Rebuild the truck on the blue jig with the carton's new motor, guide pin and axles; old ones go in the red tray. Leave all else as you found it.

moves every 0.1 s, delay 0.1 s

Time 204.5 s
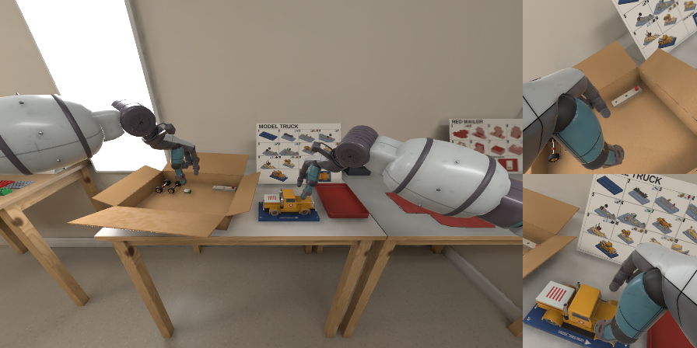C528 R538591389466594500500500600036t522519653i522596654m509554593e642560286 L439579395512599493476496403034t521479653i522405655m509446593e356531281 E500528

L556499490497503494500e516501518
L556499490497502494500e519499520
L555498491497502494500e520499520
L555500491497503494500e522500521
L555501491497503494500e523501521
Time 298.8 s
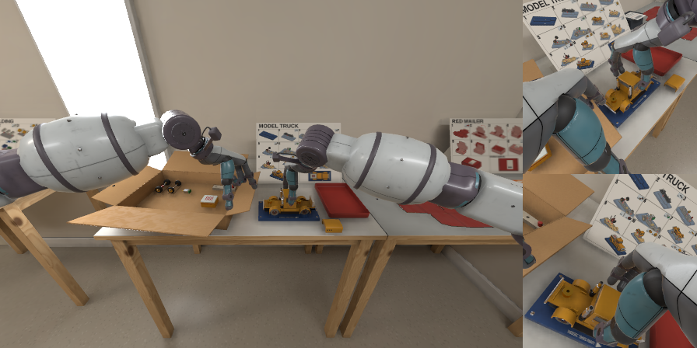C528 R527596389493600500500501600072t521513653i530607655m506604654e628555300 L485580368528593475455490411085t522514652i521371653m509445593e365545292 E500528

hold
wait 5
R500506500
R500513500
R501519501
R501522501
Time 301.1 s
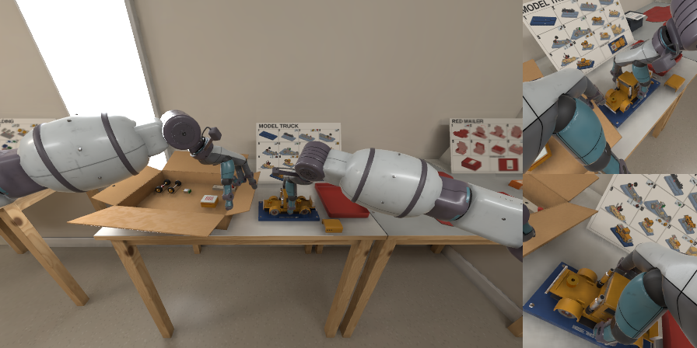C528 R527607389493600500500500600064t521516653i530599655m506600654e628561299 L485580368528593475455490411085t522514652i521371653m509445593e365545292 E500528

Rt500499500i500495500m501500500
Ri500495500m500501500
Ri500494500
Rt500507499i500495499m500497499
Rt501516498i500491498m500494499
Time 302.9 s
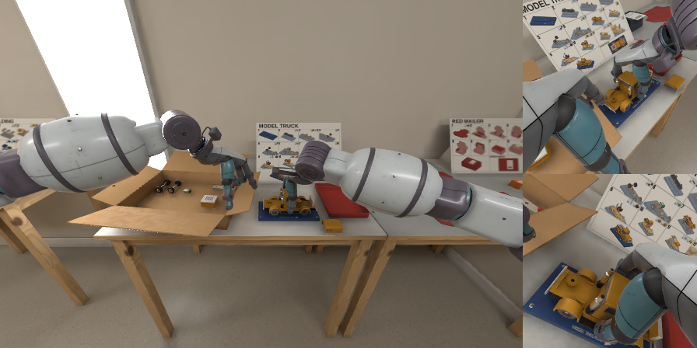C528 R527606389494600500500500600058t521518653i530593654m506599654e628560299 L485580368528593475455490411085t522514652i521371653m509445593e365545292 E500528

hold
hold
hold
hold
hold
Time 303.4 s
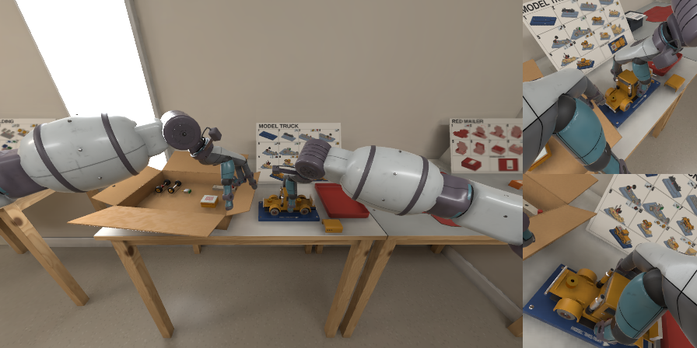C528 R527605390493600500500500600058t521518653i530593654m506599654e628559299 L485580368528593475455490411085t522514652i521371653m509445593e365545292 E500528

hold
hold
hold
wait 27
Rt502522497i499486498
hold
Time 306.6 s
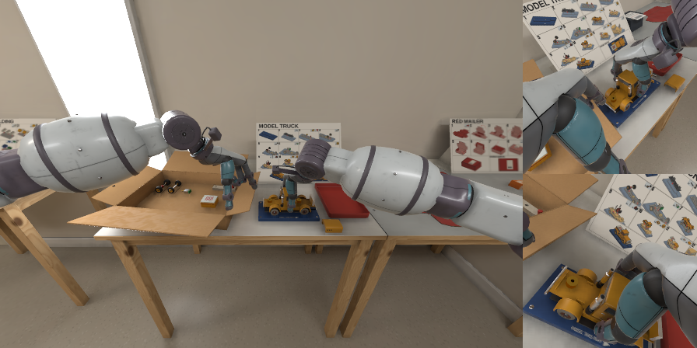C528 R527605390493600500500500600058t521518653i530593654m506599654e628559300 L485580368528593475455490411085t522514652i521371653m509445593e365545292 E500528

hold
hold
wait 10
R500494499
R500489500
R500483503
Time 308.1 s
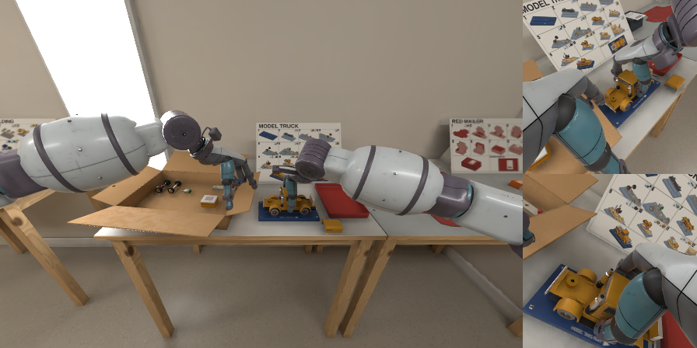C528 R527605389493600499500501600058t522518653i529593655m506599655e628559300 L485580368528593475455490411085t522514652i521371653m509445593e365545292 E500528

R499480508
R497484523
R495493537e482494514
R493500546e476496517
R494501548e472499518
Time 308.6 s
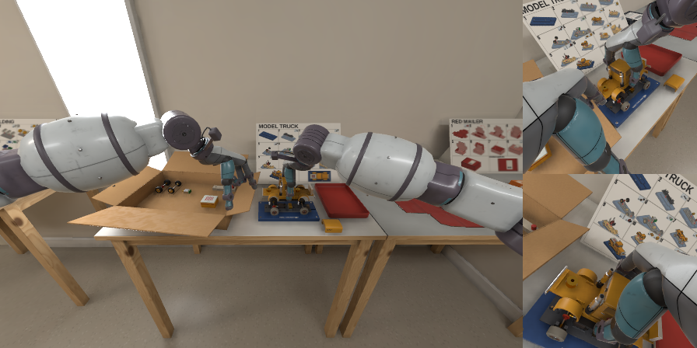C528 R526598399493600499500501600058t522517653i529593655m506598655e623556304 L485580368528593476455490411085t522514652i521371653m509445593e364545293 E500528

R495503541501499501500t500522497e476501515
R496509530
R499521516
R499531506
R501530501
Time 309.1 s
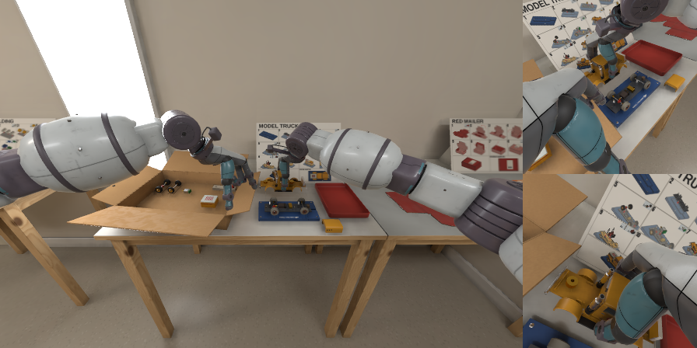C528 R524602417493600499499501600058t522517653i529593655m506598655e612557311 L485580368528593475455490411085t522514652i521371653m509445593e365545292 E500528

R500521500e501508498
R500513500
R500509499
R500506499
hold
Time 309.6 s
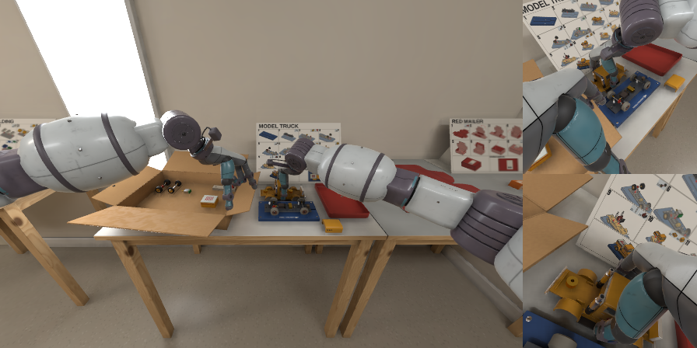C528 R524613417493600499499500600058t522517653i529593655m506598655e612562310 L485580368528593475455490411085t522514652i521371653m509445593e365545292 E500528

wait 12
Rt499522497i500487498
hold
hold
Rt500521497
Rt500510499i500494499m500495499
R500500501t501500500i500501500m500501500
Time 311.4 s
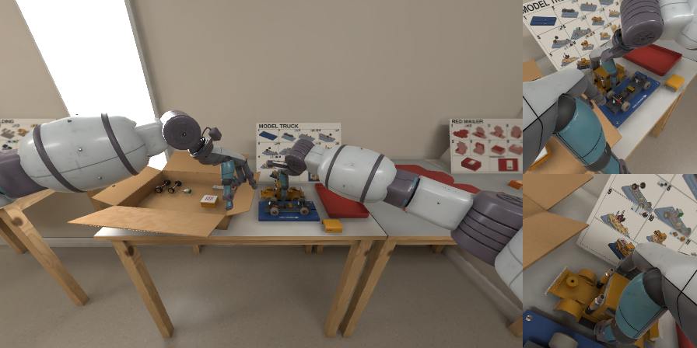C528 R524613417493600500499500600058t521517653i529593655m506599654e612563310 L485580368528593475455490411085t522514652i521371653m509445593e365545292 E500528

Rt500499500
Ri500501500
Rt500499500i500501500m500502500
R500499500t500499500i500501500m500502500
R500494500t500495500i500506500m500506500
R500487500t500495500i500509500
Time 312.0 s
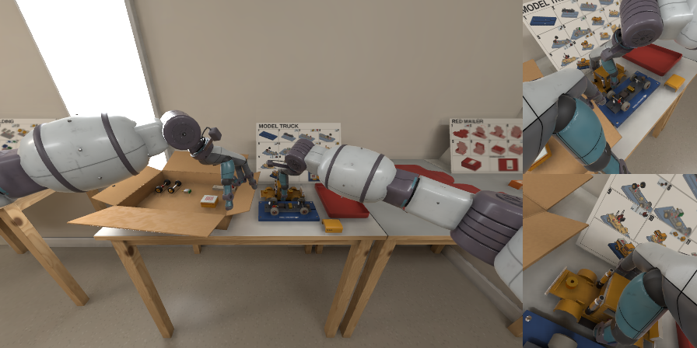C528 R524614417493600500499500600063t521515653i530595655m506600655e612563310 L485580368528593475455490411085t522514652i521371653m509445593e365545292 E500528

R500476500t500497500
R500466499m501500500e501482502
R500460499t500501500m500499500
R500461500
R500472500
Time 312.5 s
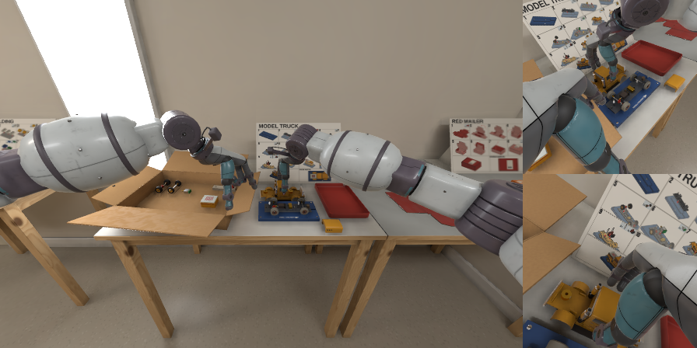C528 R524600417492600500499500600073t521511653i530604655m506605655e612556311 L485580368528593475455490411085t522514652i521371653m509445593e365545292 E500528

R500483501
R500493500
hold
hold
hold
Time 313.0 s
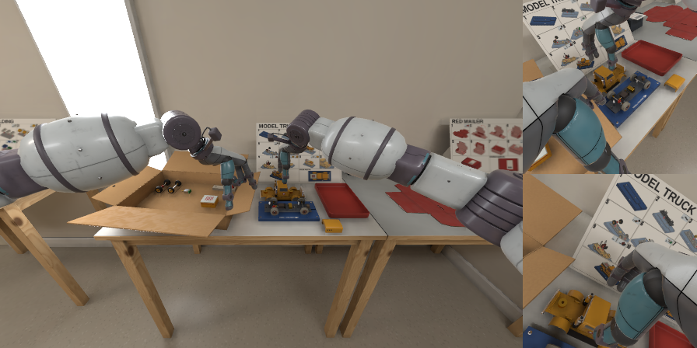C528 R524591417493600500499500600073t521511653i530604655m506604655e611553311 L485580368528593475455490411085t522514652i521371653m509445593e365545292 E500528

hold
Rt500499500i500501500m500499500
Rt500494501i498508501m500487497
Rt500485501i495517501m501464477
Rt500479499i493520498m502456455
Rt500481498i494516497m502465450
Rm502484465
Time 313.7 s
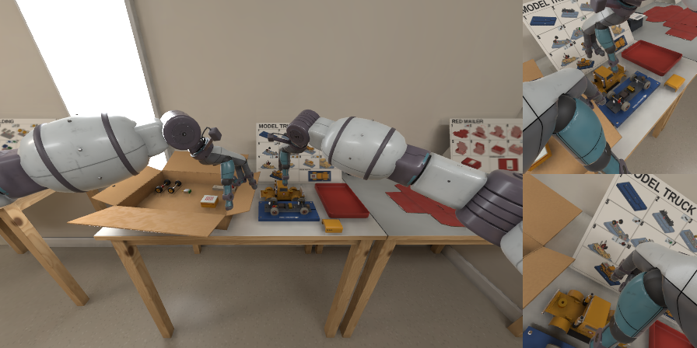C528 R524591417493600500499500600079t521494654i524623655m507563622e611553311 L485580368528593475455490411085t522514652i521371653m509445593e365545292 E500528

Rm501495485
Rm501499492
Rm500500495
hold
R499499498500500501500t500508501i499497501 L501500500500499501500
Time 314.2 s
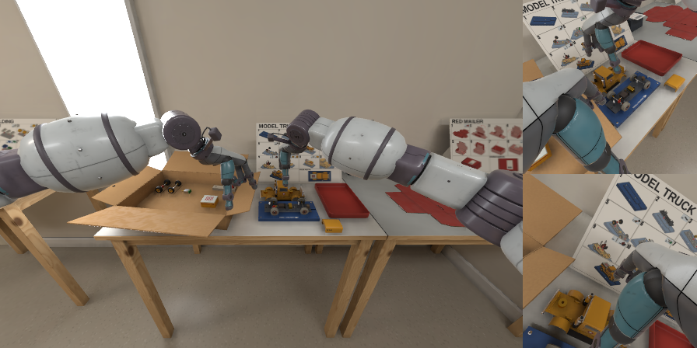C528 R524591417493600500499500600084t521486652i522628653m509554594e611553311 L485580368528593475455490411085t522514652i521371653m509445593e365545292 E500528

R498499494500500502500t500512501i499493501 L504501500501497502500
R497499487500500506500t500514501i500490501e512502493 L509502499502495504500
R494499477500500510500t500506500i500489500 L514503499503491506500
R493500469500500514500t500505500i500496500 L519503499505488507500
R491502463500500516500t500503500i500496500 L522503498506486509500
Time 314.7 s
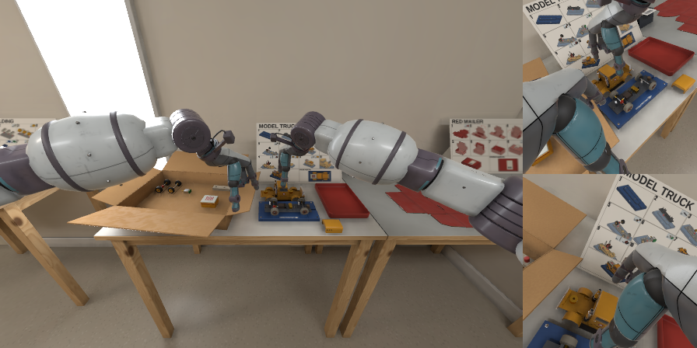C528 R521590410482598500499500600064t521500653i521615655m508554594e616554308 L489582368525595481465490407085t522514652i521371653m509445593e367543295 E500528

R490502462499500517500t500506500i500497500m500500499 L522505498506486510500
R489504463499500517500t500509501i500492501m500500497e526517477 L523505499505486509500e529484523
R491508469499500514500t500501500i500499500m500500499 L522508500505486509500
R494514478499500510500t500498500 L521511501505486509500
R497517488500500506500 L518519501504489507500
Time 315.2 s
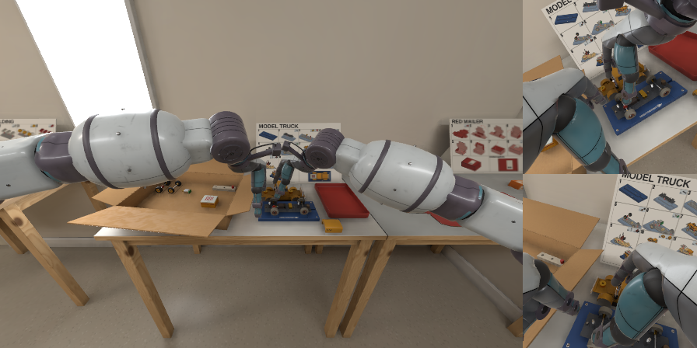C528 R515592392456590500500500600055t521507653i521610655m508554592e630564297 L500585369512599495492496400085t522514652i521371653m509445593e380536305 E500528

R499517496500500503500m500500501 L514528502503494505500
R499512499 L508529503502497503500e515508509
L504523503
L501512502
L500506500
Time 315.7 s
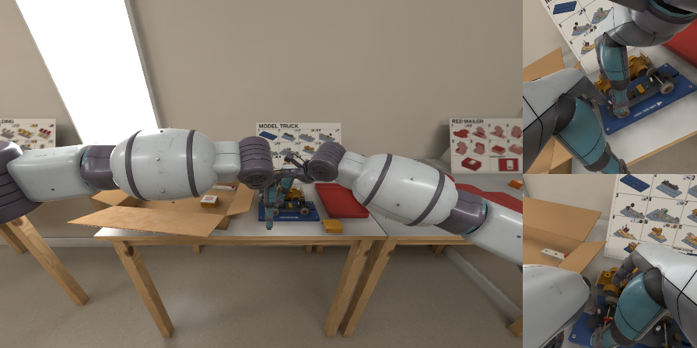C528 R514598390453588500500500600059t521504653i521612655m508554593e632569294 L505596370506600500501500400085t522514652i521371653m509445593e390539311 E500528

R500500500
hold
hold
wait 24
R500506500 L500509500
R499513500 L500518500
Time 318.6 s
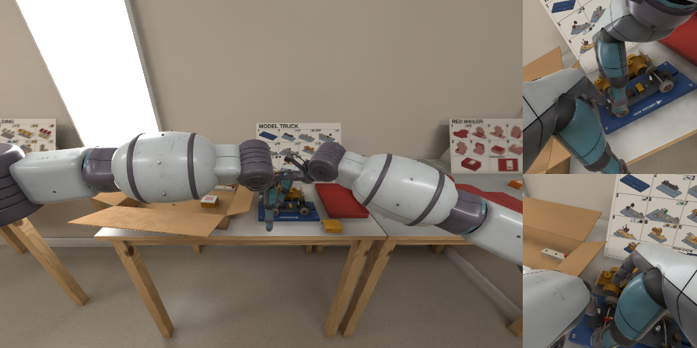C528 R514598390453588500500500600059t521504653i521612655m508554593e632569294 L505598370506600500501500400085t522514652i521371653m509445593e390540311 E500528

R499520500 L500524500
R499521500 L500523501e499510500
R500520500e500506498 L500519500
R500515500 L500512500
R500507500 L500506499
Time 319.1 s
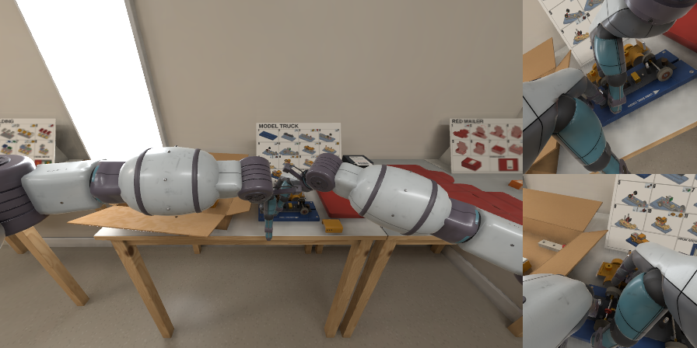C528 R514607389453588500500500600059t521504653i521612655m508554593e632573293 L505608370506600500501500400085t522514652i521371653m509445593e390545311 E500528

Li501499500
R500501501
hold
hold
Rt500502500i500499500
Rt500505500i500495500
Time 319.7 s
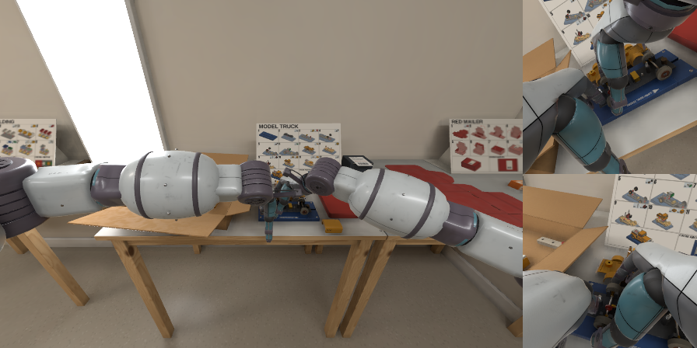C528 R514609390453588500500500600059t521504653i521612655m508554593e632574293 L505609371506600502501502400086t522514652i521370652m509445593e390546312 E500528

Li502501501
Rt500505500i500495500
Rt500504499i500495499
Rt500504498i500495498
hold
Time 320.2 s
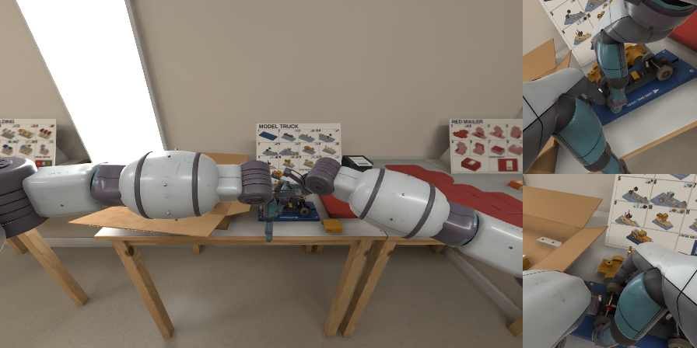C528 R514609390453588500500500600050t521510653i521606654m508554593e632574293 L505609371506600502501502400085t522514652i522371653m509445593e390546312 E500528

Rt500504501i500496501m500500499
Rm500500496
Rt500506501i501494500
Rm500500496
Rm500500496
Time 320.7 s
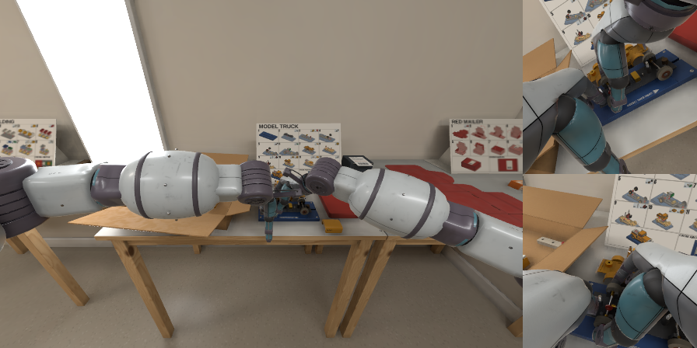C528 R514609390453588500500500600049t521510653i521605654m508554589e632574293 L505609371506600502501502400085t522514652i522371653m509445593e390546312 E500528

hold
Rm500500497
Li501500500
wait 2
R500500501
R500495501
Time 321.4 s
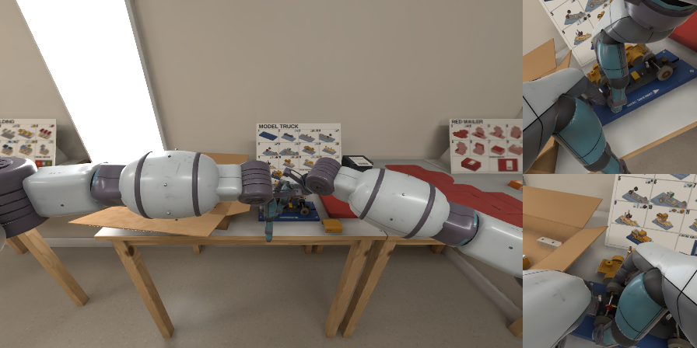C528 R514609390453588500500500600049t521510653i522605653m508554585e632574293 L505609371506600502501502400085t522514652i522371653m509445593e390546312 E500528

R500490500 L500504500
R501483500
R503479501
R514481503
R527487504e515488490
